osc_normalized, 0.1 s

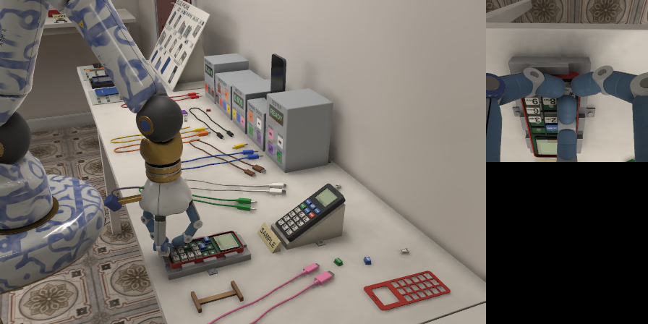R 323 -225 29, 0 -1 -100, 48 88 -1, 8, tips 0 -11 132, 12 6 133, -11 6 133. Base. Camera 188 -949 567, 32 83 -45, 93 -36 0

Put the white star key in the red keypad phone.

[0.000, 0.000, 0.000, 0.000, 0.000, 0.000, 1.00, 0.000, -0.019, 0.019, 0.037, 0.019, 0.031, -0.038, 0.013, 0.031, 0.000, 0.000, 0.000]
